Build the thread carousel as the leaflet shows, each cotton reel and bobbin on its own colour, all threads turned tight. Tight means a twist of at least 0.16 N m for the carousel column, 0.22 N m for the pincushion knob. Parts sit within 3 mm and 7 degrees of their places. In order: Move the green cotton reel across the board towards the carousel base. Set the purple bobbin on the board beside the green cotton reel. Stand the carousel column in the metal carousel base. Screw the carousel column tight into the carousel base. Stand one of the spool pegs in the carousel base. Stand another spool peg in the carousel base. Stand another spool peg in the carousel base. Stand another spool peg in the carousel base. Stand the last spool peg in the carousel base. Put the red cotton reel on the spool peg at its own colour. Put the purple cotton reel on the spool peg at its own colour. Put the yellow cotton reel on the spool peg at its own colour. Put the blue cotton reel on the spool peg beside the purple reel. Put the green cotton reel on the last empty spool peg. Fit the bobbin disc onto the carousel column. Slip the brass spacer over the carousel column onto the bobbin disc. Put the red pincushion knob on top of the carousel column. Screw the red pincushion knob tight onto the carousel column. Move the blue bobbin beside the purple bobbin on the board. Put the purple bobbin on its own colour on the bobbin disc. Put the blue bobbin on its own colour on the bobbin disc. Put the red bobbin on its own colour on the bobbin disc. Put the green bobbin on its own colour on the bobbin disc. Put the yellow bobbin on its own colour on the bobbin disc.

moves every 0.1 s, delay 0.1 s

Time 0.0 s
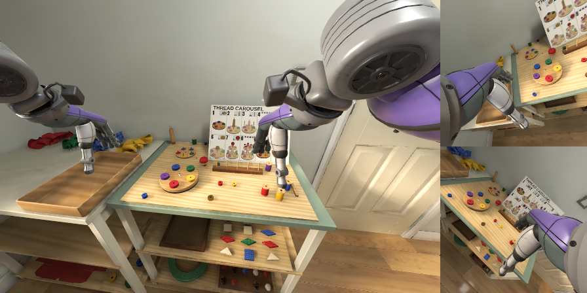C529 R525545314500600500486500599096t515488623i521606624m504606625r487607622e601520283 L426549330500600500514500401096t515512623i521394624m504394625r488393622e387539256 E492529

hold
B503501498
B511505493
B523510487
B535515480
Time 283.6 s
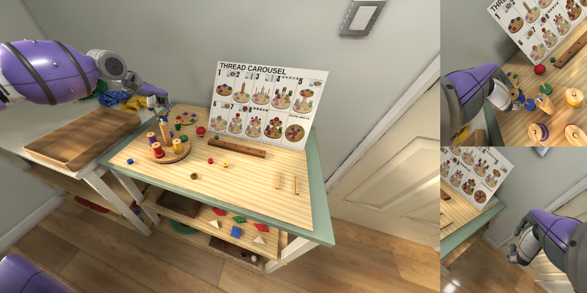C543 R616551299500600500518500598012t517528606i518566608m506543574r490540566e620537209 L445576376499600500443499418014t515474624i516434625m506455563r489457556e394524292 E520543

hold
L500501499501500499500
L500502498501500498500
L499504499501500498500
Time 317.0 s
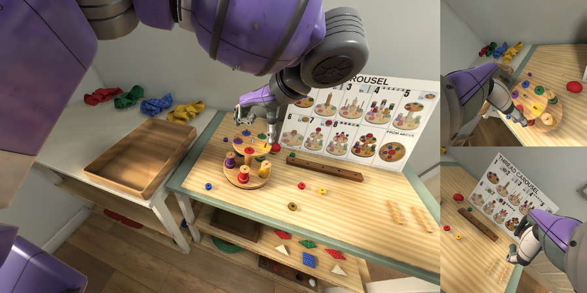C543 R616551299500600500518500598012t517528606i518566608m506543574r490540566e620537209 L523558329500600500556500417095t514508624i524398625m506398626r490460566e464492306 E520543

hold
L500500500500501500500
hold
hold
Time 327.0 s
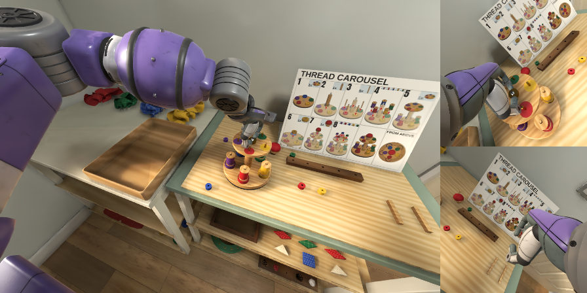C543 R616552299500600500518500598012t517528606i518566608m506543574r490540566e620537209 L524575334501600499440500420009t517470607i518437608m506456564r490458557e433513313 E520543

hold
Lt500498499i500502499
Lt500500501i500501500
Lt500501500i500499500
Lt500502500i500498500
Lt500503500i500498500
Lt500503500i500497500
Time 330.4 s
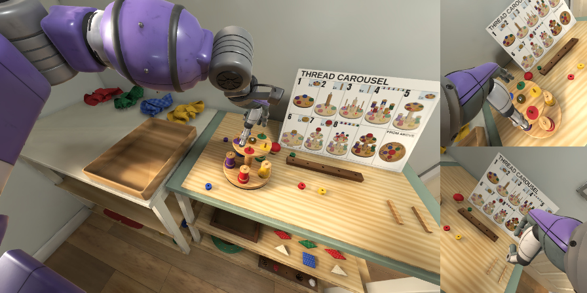C543 R616551299500600500518500598012t517528606i518566608m506543574r490540566e620537209 L524565334501600499440500420096t515512623i524395624m506394625r490460566e433508312 E520543

L505493504500493500500t500483501i500516501m500512500
L513492509500487500500t500486500m500512500
L521493514500481500500t500489500i500511500m500512500
L530496520501478500500i500505500m500512500e548491503
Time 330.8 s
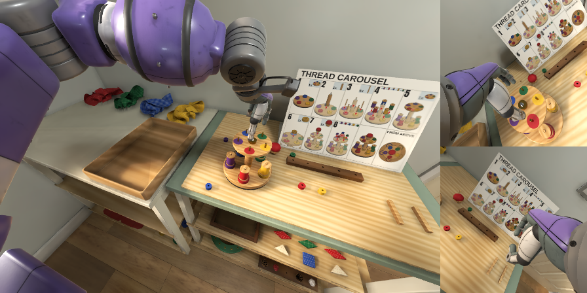C543 R616551299500600500518500598012t517528606i518566608m506543574r490540566e620537209 L529562337501600499455499411069t515494624i524412625m506408625r490460566e441506313 E520543

L537501525501478501500t500495500i500505500m500505500e556495501
L540508528501478501500i500503500m500505500e561505500
L538517527501478500500t500495500m500502500e560512497
L534527524501478500500t501486499i499507500m500507499r500500498
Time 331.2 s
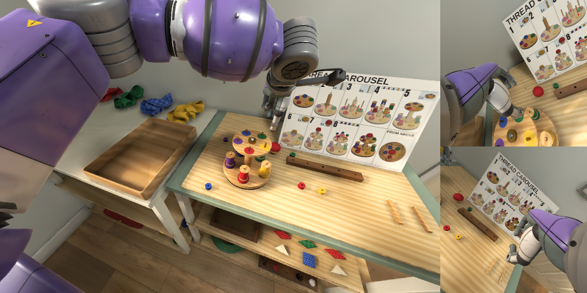C543 R616551299500600500518500598012t517528606i518566608m506543574r490540566e620537209 L544565348500600499486499401057t515488624i524417625m506416625r490460566e466507312 E520543

L528535519501478500500t500498500i500502500m500501500r499500500
L520542514501478500500t500505500i500499500r500500501
L513543509501478500500r500500501
L506537505501478500500e531537491
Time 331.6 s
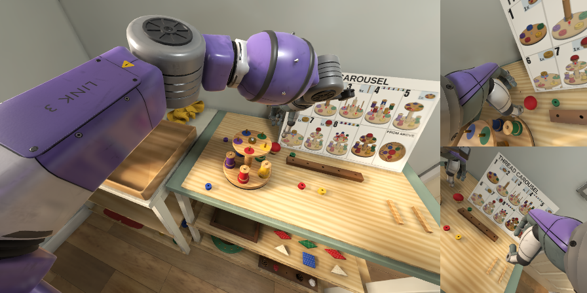C543 R616551299500600500518500598012t517528606i518566608m506543574r490540566e620537209 L553581354500600499518499402055t515488624i524418625m506418625r490460566e486519309 E520543

L502529502501479500500e524534490
L499520500501484501500e518525491
L499511500501490501500e511515493
L500506500500495500500
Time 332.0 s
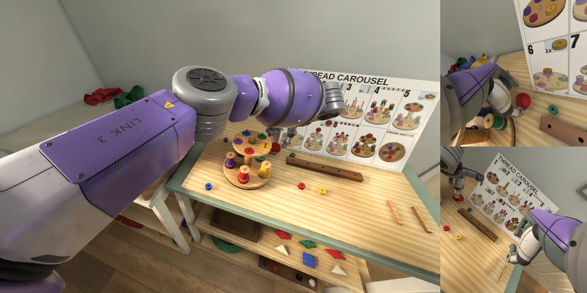C543 R616552299500600500518500598012t517528606i518566608m506543574r490540566e620537209 L554590355500600500541500409056t515489624i524418625m506417625r490460566e494531305 E520543

hold
hold
hold
L500504500
L500509500
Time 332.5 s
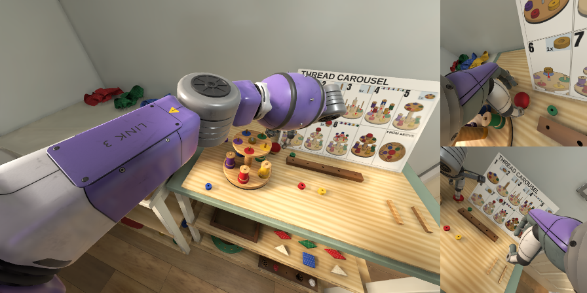C543 R616552299500600500518500598012t517528606i518566608m506543574r490540566e620537209 L554590355500600500543500409056t515489624i524418625m506417625r490460566e495532305 E520543

L500515500e499515499
L500518500501500500500e500520499
L500518500e500518498
L501515500e503513498
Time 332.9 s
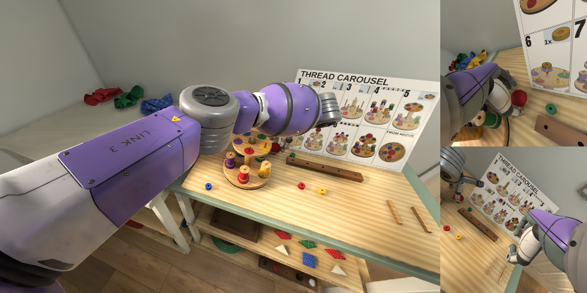C543 R616552299500600500518500598012t517528606i518566608m506543574r490540566e620537209 L554597355500600500543500410056t515489624i524418625m506417625r490460566e495538304 E520543

L501510500e501509498
L500506499e500507499
L500501500
hold
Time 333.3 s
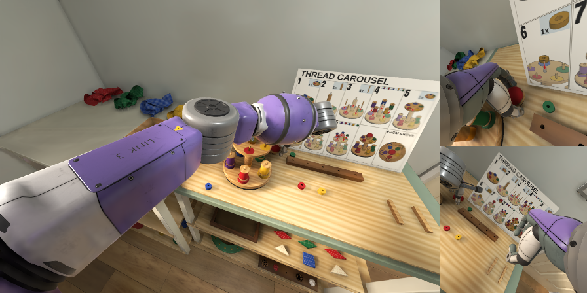C543 R616552299500600500518500598012t517528606i518566608m506543574r490540566e620537209 L554600355500600501543501410056t515489624i524418625m506417625r490460566e495541303 E520543

hold
hold
Lt500494500i500505500m500505500
hold
Lt500494500i500505500m500505500
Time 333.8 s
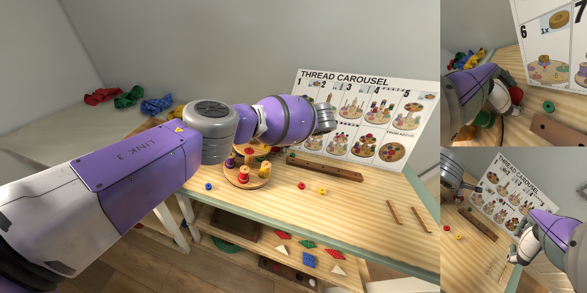C543 R616552299500600500518500598012t517528606i518566608m506543574r490540566e620537209 L554601355500600501543500409048t515485624i524422625m506421625r490460566e495541303 E520543

Lt500496500i500505500m500505500
Lt500496500i500505500m500505500
Lt500501500i500505500m500505500
Lt500498500i500502500m500501500
Lt500490499i499503499m500503499r500500498
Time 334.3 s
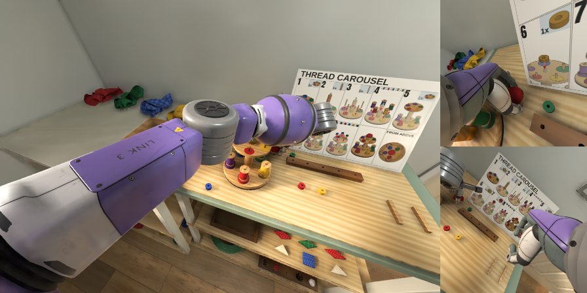C543 R616552299500600500518500598012t517528606i518566608m506543574r490540566e620537209 L554600355500600501543501409042t515484624i524427626m506426625r490460566e495541303 E520543

Lt501482497i499506499m500505498r500500497
Lt501482496i499507498m500507497r500500497
L500499500t501482496i499510498m500509497r500500497
L500496500500501500500m500509498r500500497
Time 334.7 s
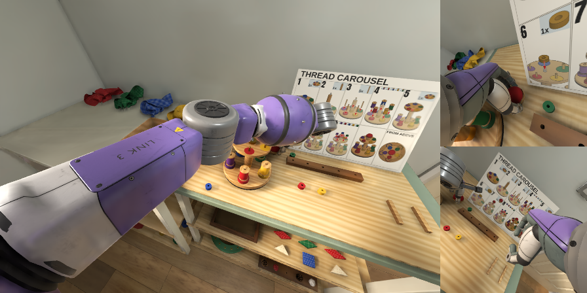C543 R616552299500600500518500598012t517528606i518566608m506543574r490540566e620537209 L554600355500600501543500409039t515480624i524426625m506426625r490460563e495541303 E520543

L500488500500503500500r500500497
L500479500500504500500r500499497
L499468500500504500500
L498457498500504500500r500499497
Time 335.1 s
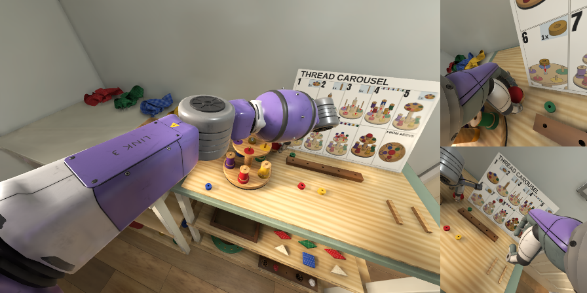C543 R616552299500600500518500598012t517528606i518566608m506543574r490540566e620537209 L554594355500600501539501408039t515480624i524426625m506426625r490459559e492537306 E520543

L494450496499504500500
L491446493499505500500e483470510
L485445490500505500500r500499499e475466510
L478448485500505501500
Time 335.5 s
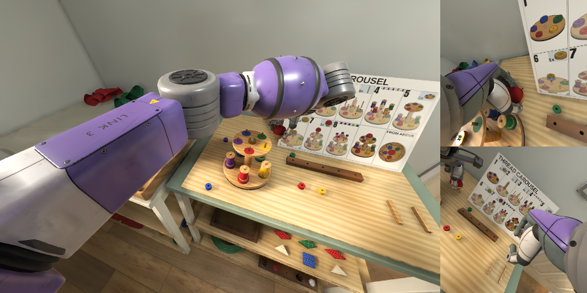C543 R616551299500600500518500598012t517528606i518566608m506543574r490540566e620536209 L551573352500600501532501405039t515480624i524426625m506426625r490458556e484525310 E520543

L470454479499504500500
Re500501501 L463468474499504500500e457473509
L459478471499505500500e452466505
L457491470499505501500e453466500
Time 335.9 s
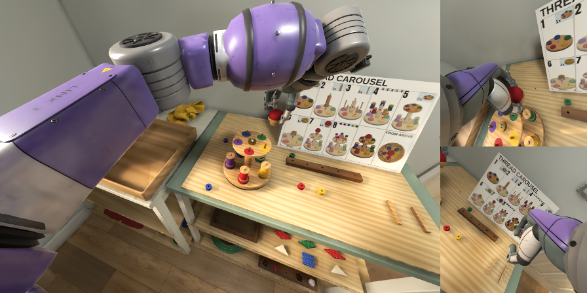C543 R616552299500600500518500598012t517528606i518566608m506543574r490540566e620537209 L538556343501600501526501403039t515480624i524426625m506426625r490457556e466513314 E520543

L463503474498504501500e460482500
L474514481498504501500e472499502
L485518490499504501500e485508503
L494515496e493506502
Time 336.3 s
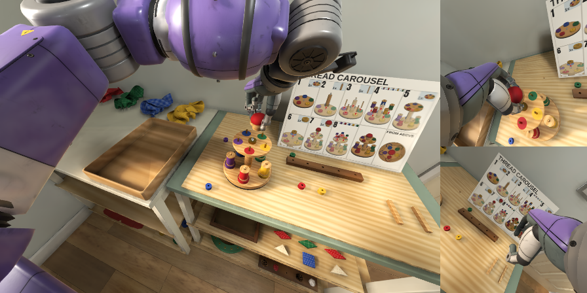C543 R616552299500600500518500598012t517528606i518566608m506543574r490540566e620536209 L525558334500600500519500402039t515480624i524426625m506426625r490457556e454509314 E520543

L499508499499501500500
hold
hold
hold
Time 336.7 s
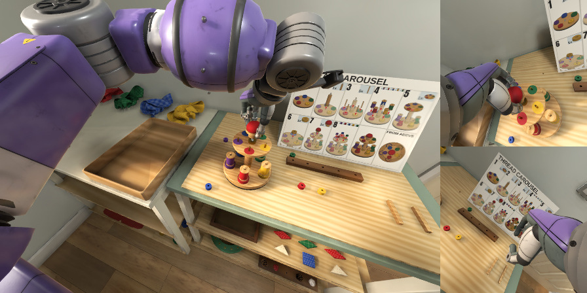C543 R616552299500600500518500598012t517528606i518566608m506543574r490540566e620536209 L524561333500600500518500402039t515480624i524426625m506426625r490457556e453510315 E520543

L501501500
L501502499501500500500
L501504499
L500505500
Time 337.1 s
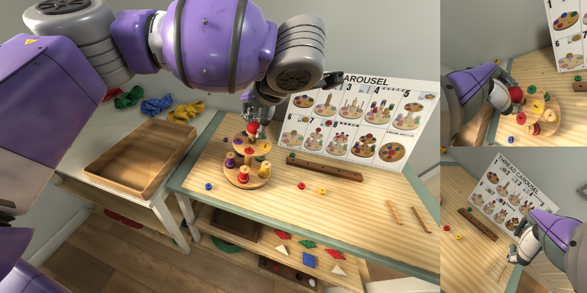C543 R616552299500600500518500598012t517528606i518566608m506543574r490540566e620536209 L524562333500600501518501402039t515480624i524426625m506426625r490457556e453511315 E520543

L500504500
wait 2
L500500500
hold
L500501500
